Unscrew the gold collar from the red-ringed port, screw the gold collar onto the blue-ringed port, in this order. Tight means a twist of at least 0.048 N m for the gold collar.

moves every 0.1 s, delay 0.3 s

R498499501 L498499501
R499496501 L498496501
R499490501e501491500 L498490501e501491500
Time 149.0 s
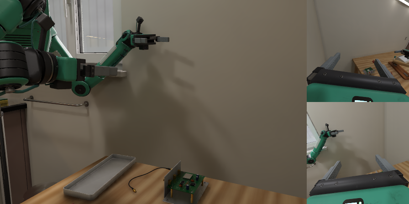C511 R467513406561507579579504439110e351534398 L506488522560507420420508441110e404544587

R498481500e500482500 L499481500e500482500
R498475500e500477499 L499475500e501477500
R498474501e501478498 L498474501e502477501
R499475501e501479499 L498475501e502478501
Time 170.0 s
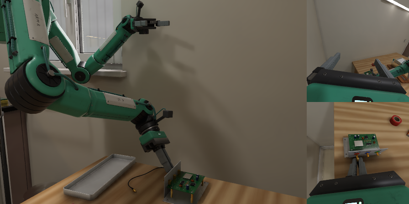C511 R515593430543574448457466416007e436523389 L506470522560507420420507441110e404526587

hold
hold
hold
R498498501
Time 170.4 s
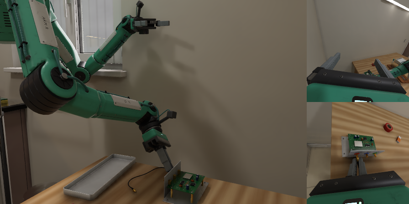C511 R515593430539571441460456420007e439524393 L506470522560507420420507441110e404526587

hold
hold
hold
R499499500
hold
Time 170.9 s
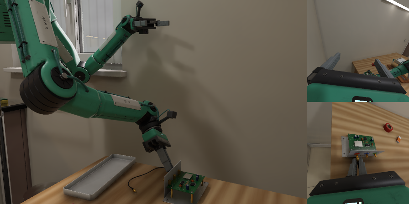C511 R515593430539571441460456420007e439524393 L506470522560507420420507441110e404526587

hold
hold
R499499500500500500510
R499499500500500500506
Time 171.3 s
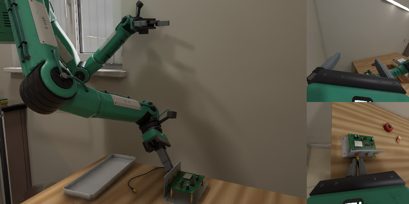C511 R515593430539571441459456420007e439524393 L506470522560507420420507441110e404526587

hold
R498498501504500498500
R497498502509500495500
R497499502518500491500
R499500501528500486500
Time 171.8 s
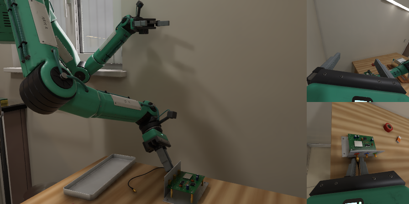C511 R515593430539571442459457420013e439524392 L506470522559507420420507441110e404526587

R500500501535500482500
R501499501539500480500
R501499502538500481500e462486471
R501498503534500483500
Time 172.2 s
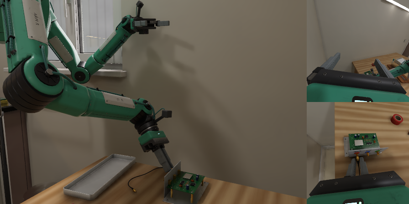C511 R515593431552578465455491411013e429518379 L506470522559507420420507441110e404526587

R500498503526500487500
R499498501517499491487
R499499500509499495500
R499499501504500497500
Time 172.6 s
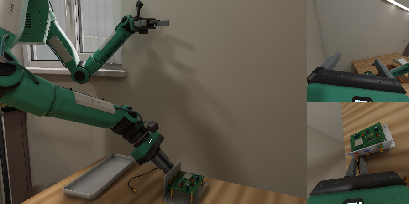C511 R516593431571570505459547422013e414515371 L505470522560507420420508441110e404526587

hold
hold
hold
R499499500499500501500
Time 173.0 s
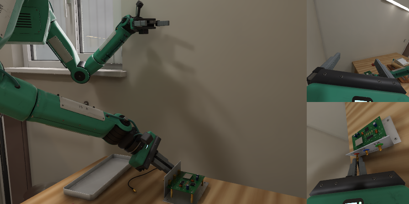C511 R516593431576564513463559428007e409516372 L506470522559507420420507441110e404526587

R499499500495500502500
R498499500490500504500
R498499500483500508500
R497499500477500512500
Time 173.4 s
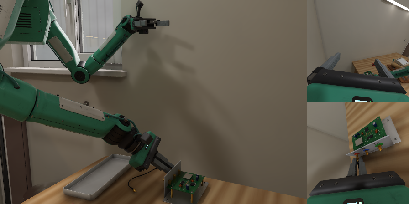C511 R516593431575565512463557427007e411515371 L506470522559507420420507441110e404526587

R497499500473499514500
R497499500471499514500
R496499500470499515500
R496498500470499515500
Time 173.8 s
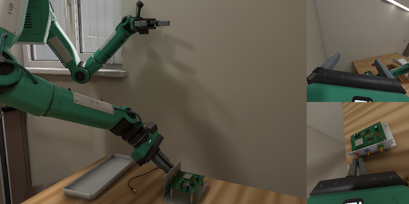C511 R516593431563577488455523414007e424515373 L506470522560507420420507441110e404526587

R496498500473499514500
R498498500476500512500
R499498500482500508500
R499498501489500505500
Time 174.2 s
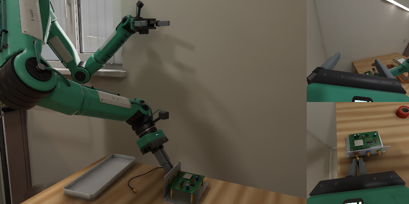C511 R514593430546576455456475413007e435520385 L505470522559507420420507441110e404526587

hold
hold
hold
R499499500 L498499500
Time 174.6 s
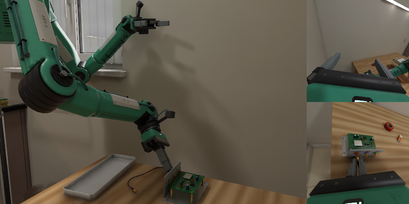C511 R515593430539571442459456420007e440523392 L506470522560507420420507441110e404526587

hold
R500499500
hold
R499499500
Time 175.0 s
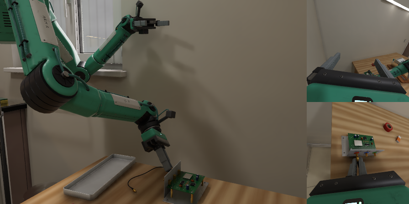C511 R514593430539571441459456420007e440523392 L506470522560507420420507441110e404526587

hold
hold
R496499501
R493499500
R491499497
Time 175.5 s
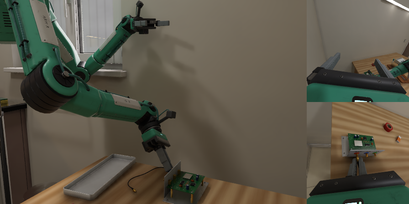C511 R515593430539571442459456420007e440523392 L506470522560507420420507441110e404526587

R490498493
R490498489
R491499486e492497491
R494499486
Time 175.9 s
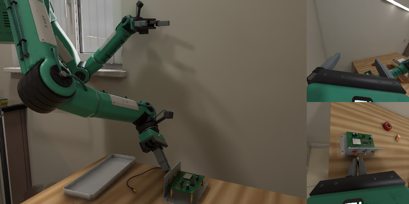C511 R512593429540571442459456420007e439522390 L506470522559507420420507441110e404526587

R498499489
R500499494
R501499498
hold
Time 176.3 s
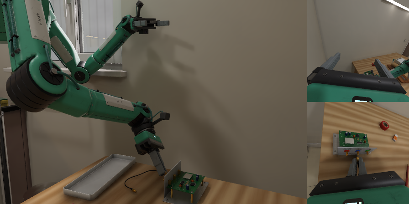C511 R509593423540571442459456420007e436521386 L506470522560507420420508441110e404526587

hold
hold
hold
hold
hold
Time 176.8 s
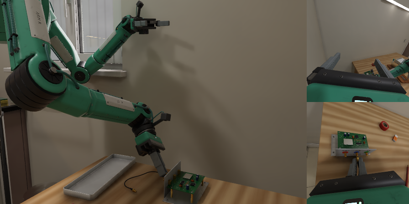C511 R510593422539571442459456420007e436520386 L506470522560507420420507441110e404526587

hold
R500498500
R500498499
R501499499
R502499499
R502499499
R501499499
hold
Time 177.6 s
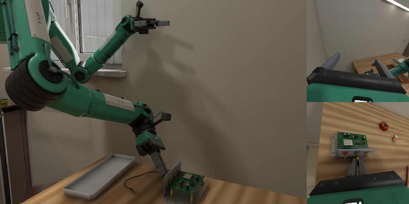C511 R511593422539571442459456420007e436520386 L506470522560507420420507441110e404526587

hold
hold
R500499499503500498500
R500499499508500496500
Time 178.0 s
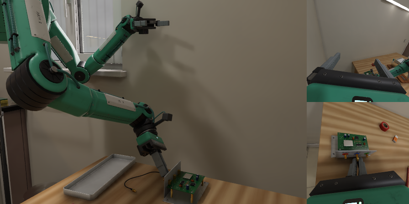C511 R511593422539571442459456420007e436520386 L505470522560507420420507441110e404526587

R500499499515500493500
R501499500520500490500
R501499500523501487500
R501499500525501486500
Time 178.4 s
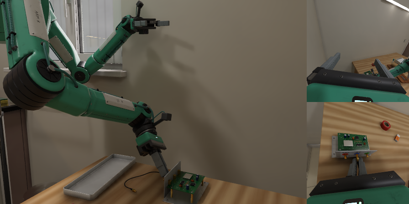C511 R511593422542574448458465416007e434518381 L506470522559507420420507441110e404526587

R501499500526501487500
R501499500527501487500
R501499500526501486500e470492485
R501499500526501486500
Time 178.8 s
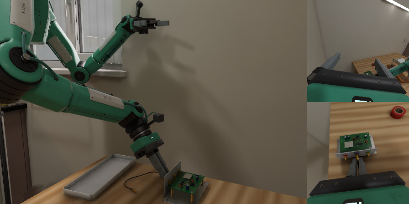C511 R511593423558579479455510411007e425511370 L505470522559507420420508441110e404526587

R501498500524501488500
R501498500520501490500
R501498500514501493500
R500499500508501496500
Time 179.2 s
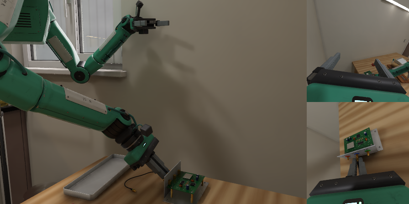C511 R512593423572569505461547421007e411509366 L505470522559507420420508441110e404526587

R499499500504501498500
R498499501
hold
hold
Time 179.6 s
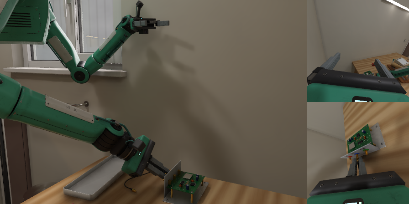C511 R512592423578561517465564431007e403512368 L506470522560507420420507441110e404526587

hold
hold
hold
R498499501500500500510
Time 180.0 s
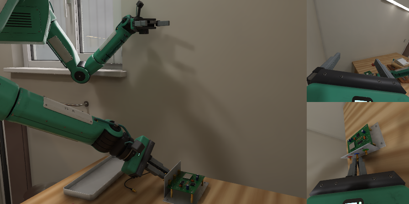C511 R512592423578560517465564432007e402513369 L506470522559507420420507441110e404526587

R498499501500500500506
hold
R504498500499500500500
R509498501498500501500
R509502504497500501500
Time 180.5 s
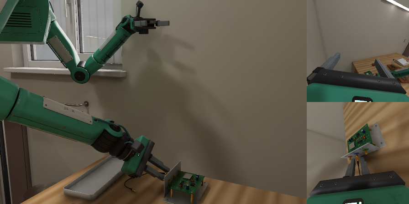C511 R512593423578560517465564432013e402513369 L506470522560507420420507441110e404526587

R505506506497500501500
R500506502498499501500
R496504496498499501500
R494499492498500501500
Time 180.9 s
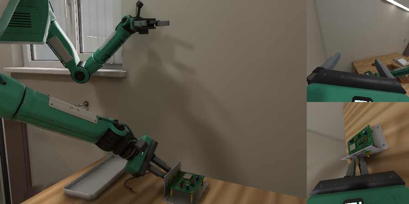C511 R514594424577562515464561430014e407513369 L506470522560507420420507441110e404526587

R494494492497500501500
R494490491497500501500
R495489492497501501500
R498491498497501502500
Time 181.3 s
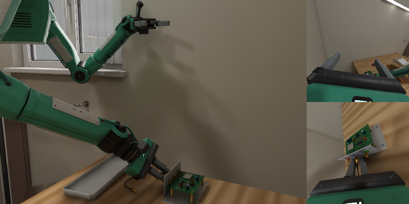C511 R514594423576564514464559428015e408511367 L506470523560507420420507441110e404526587

R501494505
R503500509498500501500
R503505509497500501500
R503508508497500501500
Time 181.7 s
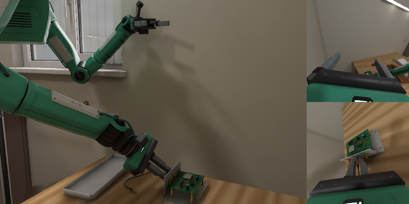C511 R513591421574566510462555426013e410508364 L506470522559507420420508441110e404526587

R502509507498499501500
R499507501498499501500
R496503494498500501500
R494498491498500501500 L498499500
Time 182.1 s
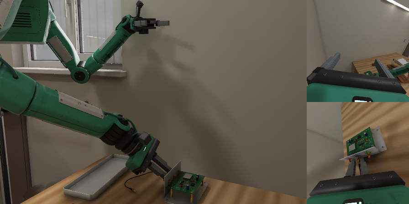C511 R514595424573568508461551423014e413511367 L506470522560507420420508441110e404526587

R494492492498500501500
R494489492497500501500
R495489494497500501500
R498492499497501502500 L498499500
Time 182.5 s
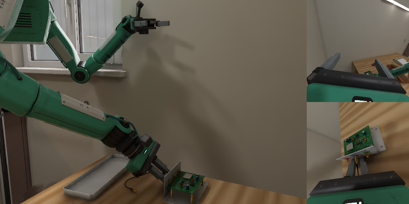C511 R514595422572569507461549422015e414509365 L506470523560507420420507441110e404526587

R501495505497501502500 L498499501
R503500508497500501500
R503506508497500501500
R502510507498500501500
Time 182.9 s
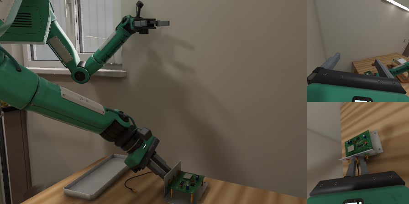C511 R513591421571571503459545420013e416506364 L506470522559507420420508441110e404526587

R501509506498500501500 L498499501
R498506500498500501500 L498499500
R495503494498499501500
R494497491498500501500
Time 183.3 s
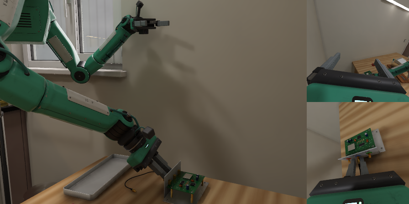C511 R514594423569572500458541419014e418510367 L506470522560507420420507441110e404526588

R495491493497500501500
R495488493497500501500
R496488494497500501500 L498498500
R499491500497501501500
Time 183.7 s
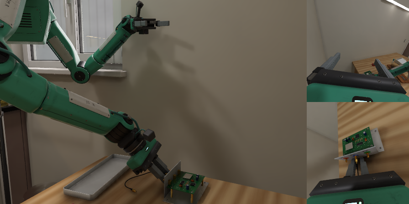C511 R513595422568573499458538417015e419508366 L506470523560507420420507441110e404526587

R502495505497501501500 L498499501
R503501508497500501500
R502507508498500502500
R501510506498500502500 L499499501
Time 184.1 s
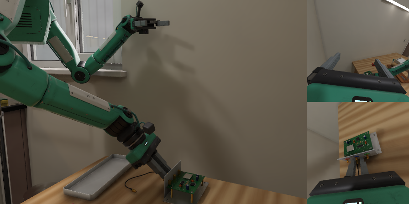C511 R513591421567574495457533416013e420506365 L506470522559507420420508441110e404526587

R500510504498500501500
R498507499498500500500
R495502493497500501500
R495495492
